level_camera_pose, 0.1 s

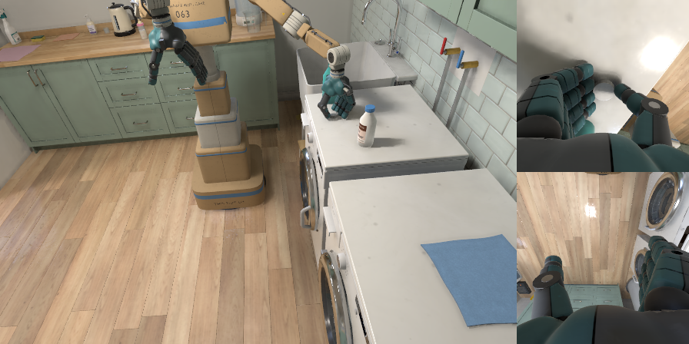R -343 478 1113, 0 100 -1, 100 0 2, 156, tips 0 -96 181, 43 93 184, 14 93 184, -14 93 184, -43 93 184. L 278 805 1316, -1 100 1, -92 0 -38, 37, tips 0 36 181, 43 -27 184, 14 -27 184, -14 -27 184, -43 -27 184. Camera 1683, -6 66 75, 100 10 0
R414619528500600499600500502156t500500500i500500500m500500500r500500500l500500500 L569701579499600501408500462037t500500500i500500500m500500500r500500500l500500500

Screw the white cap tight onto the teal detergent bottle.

L570694579500600501407500462019t500470489i500513496m500513496r500512496l500513496
